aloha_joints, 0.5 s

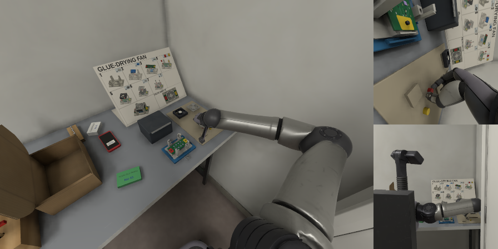R joints 123 75 46 111 -129 -51 28, 529 -339 17, 14 -44 -89, 96 26 2, 3, tips 13 29 103, 13 52 104, 6 36 57, -8 34 51. Torso joints 637. Base. Head -27 44. Camera 123 -39 514, 64 -33 -70, -46 -89 0
[2.151, 1.310, 0.811, 1.931, -2.251, -0.887, 0.485, 0.03, 0.013, 0.029, 0.103, 0.013, 0.052, 0.104, 0.006, 0.036, 0.057, -0.008, 0.034, 0.051, 0.637, 0.000, 0.000, 0.000, -0.477, 0.770]

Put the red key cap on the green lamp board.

[2.146, 1.326, 0.812, 1.938, -2.286, -0.864, 0.512, 0.16, 0.012, 0.021, 0.105, 0.013, 0.055, 0.105, 0.005, 0.036, 0.063, -0.008, 0.034, 0.056, 0.637, 0.000, 0.000, 0.001, -0.477, 0.770]
